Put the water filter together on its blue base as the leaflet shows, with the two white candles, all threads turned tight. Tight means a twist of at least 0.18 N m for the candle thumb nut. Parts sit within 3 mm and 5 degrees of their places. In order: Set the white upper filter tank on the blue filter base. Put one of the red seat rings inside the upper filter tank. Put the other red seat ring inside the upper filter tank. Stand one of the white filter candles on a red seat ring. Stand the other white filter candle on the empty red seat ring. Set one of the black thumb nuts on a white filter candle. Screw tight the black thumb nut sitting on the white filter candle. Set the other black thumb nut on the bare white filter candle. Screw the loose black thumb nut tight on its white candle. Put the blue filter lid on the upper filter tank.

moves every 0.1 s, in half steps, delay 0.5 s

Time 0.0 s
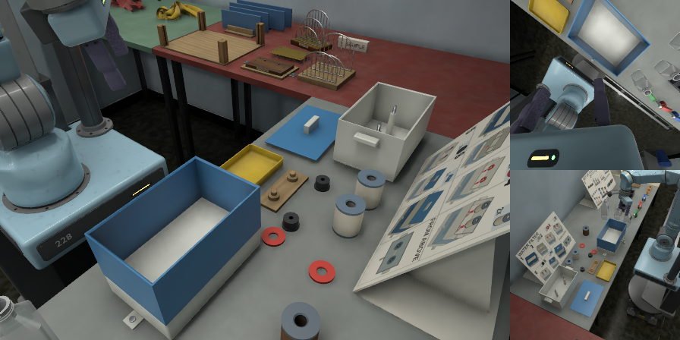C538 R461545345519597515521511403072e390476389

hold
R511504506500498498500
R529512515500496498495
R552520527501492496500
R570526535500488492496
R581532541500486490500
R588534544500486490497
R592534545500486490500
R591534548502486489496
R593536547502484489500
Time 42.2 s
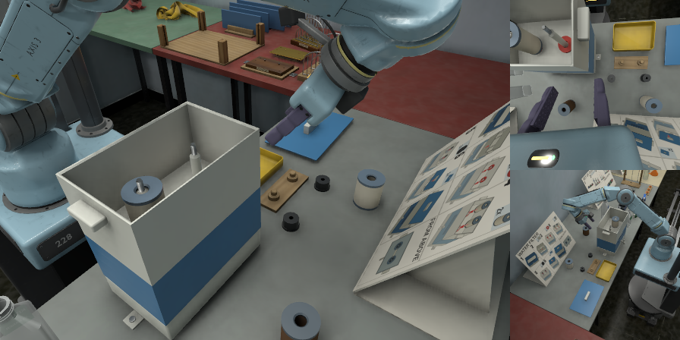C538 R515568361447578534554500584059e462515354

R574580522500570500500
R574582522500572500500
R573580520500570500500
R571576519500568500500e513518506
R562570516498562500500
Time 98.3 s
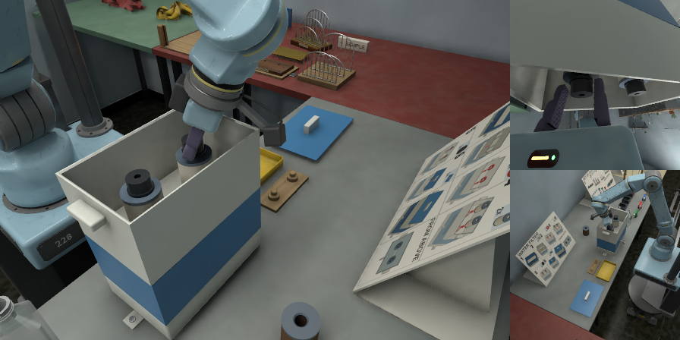C538 R476574348466594504489500401041e424484368

R514498509503396493500
R511500514500396500500
R509500517500394502500
R505500517500394500500
R503500516500396500500
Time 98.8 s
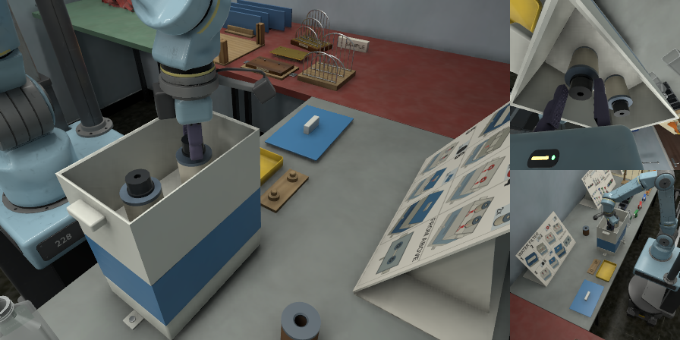C538 R480574349499600499550500413041e413480371

R500500518500396500500
R495502515500396502500e492500489
R491500516500394502500e488500488
R489500514500394500500e486498492
R488500511500396500500
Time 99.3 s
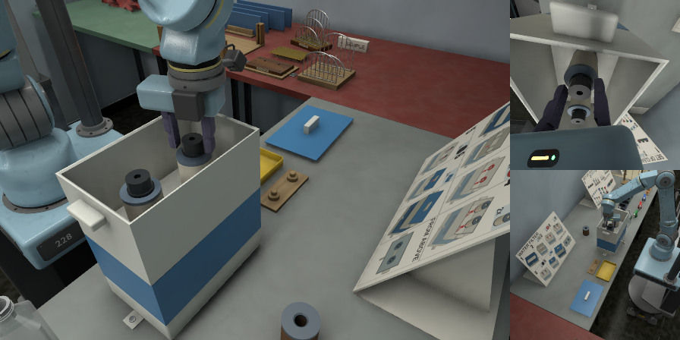C538 R482574353501600500600499495041e413481369

R485500509500400500500
R485500505500400500500
R482500503500400500500
R484500499500400500500
R485500495500400500500e481500487
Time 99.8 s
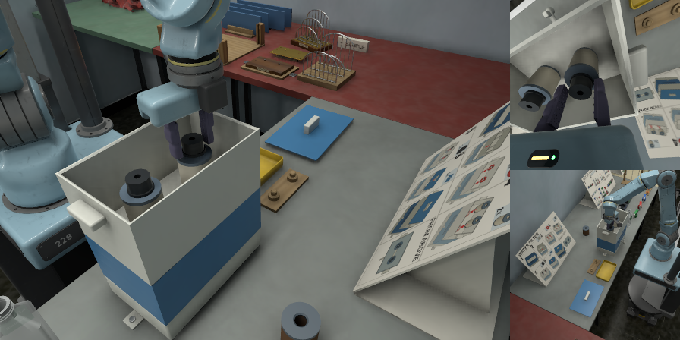C538 R480574357501600500559499581041e410480367

R484500493500400500500e482502481
R486500489500400500500e484502479
R488500488500398500500e484504472
R491500485500398500500e485510464
R495500483500396500500
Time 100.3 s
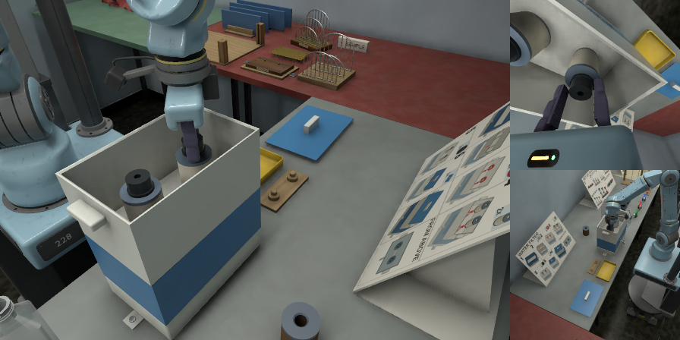C538 R476574358501600500469500595041e406480365

R499500482500394500500
R501500484500406500497
R506500489500426500500
R505500493500450502500
R504500497500478502500
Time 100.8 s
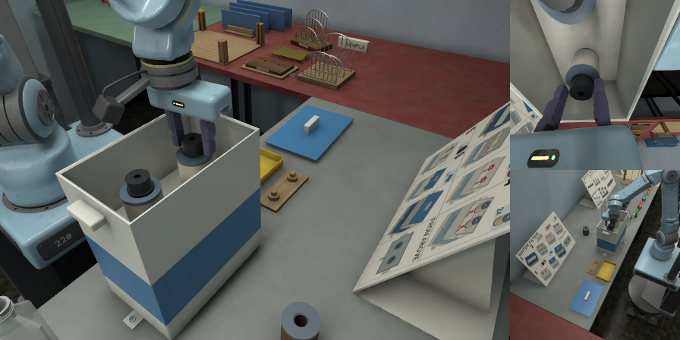C538 R473574355501600500404501529041e401482357

R500500500
hold
hold
hold
hold
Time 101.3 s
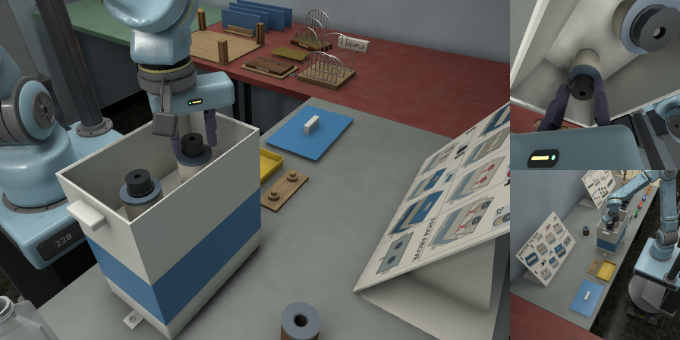C538 R473574351501600501408501461038e400485347

R502500502500500498495
R505500503500500498488
hold
R500500500500500500493
hold
R500500500500504500500
R499500504502524500500
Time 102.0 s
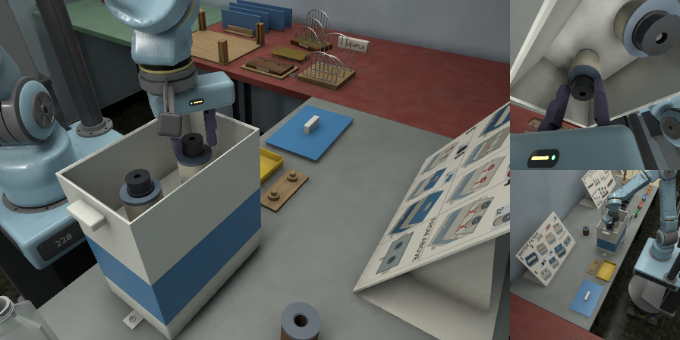C538 R474574352501600500408501461031e400485347

R499500506500548500500
R500500510500576500500
R500500512500598500500
R503500514500608500500
R507500513500608500500
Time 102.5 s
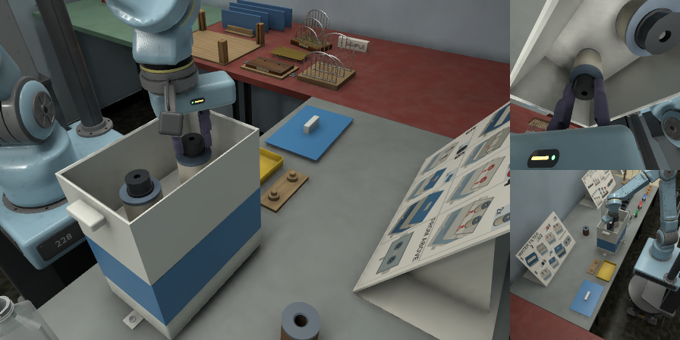C538 R474574352501600501407501464028e400485348

R508500511500606500500
R510500508500604500500
R513500506500604500500
R515500503500604500500
R515500501500604500500e515502501
